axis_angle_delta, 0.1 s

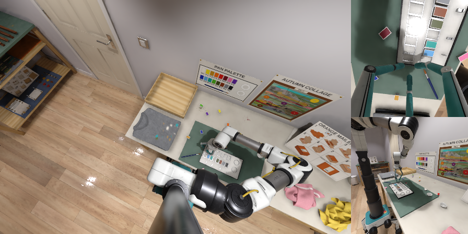R 304 -121 863, -2 13 -99, -92 38 6, 29, tips 0 -21 200, 18 11 199, -18 10 199. Base. Camera 25 12 2039, 33 15 -93, 40 -92 -1

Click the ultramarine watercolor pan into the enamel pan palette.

position: 5.6 4.4 0.1; rotation: 0.03 0.02 1.00 10.8; gripper: 5.1; thumb: 0.0 -1.1 0.0; index: 1.0 0.5 0.0; middle: -1.0 0.5 0.0
base: 0.0 0.0 0.0
